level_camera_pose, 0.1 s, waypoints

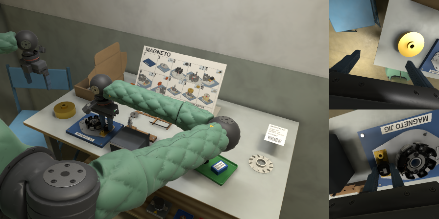R -235 774 924, 0 100 0, -88 0 48, 27. L -564 668 1090, 0 100 0, 90 0 -43, 110. Base. Camera 818, 1 59 81, 100 -2 0
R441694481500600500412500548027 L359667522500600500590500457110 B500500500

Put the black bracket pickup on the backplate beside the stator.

R441694481500600500412500548035 L359667523500600500590500457110
